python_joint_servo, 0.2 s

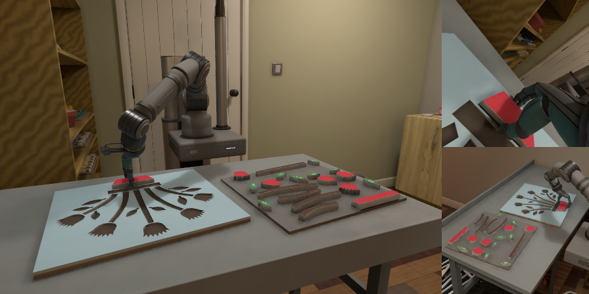R joints 9 57 -37 79 5 79 132, 361 -293 29, 0 0 -100, -99 -12 0, 43, tips 13 12 105, 18 67 105, 4 68 105. Torso joints 523. Base. Camera 1215 -286 329, -92 31 -24, 33 94 -2
arm.servo_j([0.155, 0.998, -0.654, 1.372, 0.091, 1.377, 2.299])
arm.gripper.move(0.043)
arm.move_thumb(0.013, 0.012, 0.105)
arm.move_index(0.018, 0.067, 0.105)
arm.move_middle(0.004, 0.068, 0.105)
torso.move(0.523)
base.move(0.000, 0.000, 0.000)

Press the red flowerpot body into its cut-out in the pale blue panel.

arm.servo_j([0.156, 1.003, -0.653, 1.371, 0.093, 1.374, 2.301])
arm.gripper.move(0.039)
arm.move_thumb(0.013, 0.014, 0.105)
arm.move_index(0.017, 0.066, 0.105)
arm.move_middle(0.004, 0.067, 0.105)
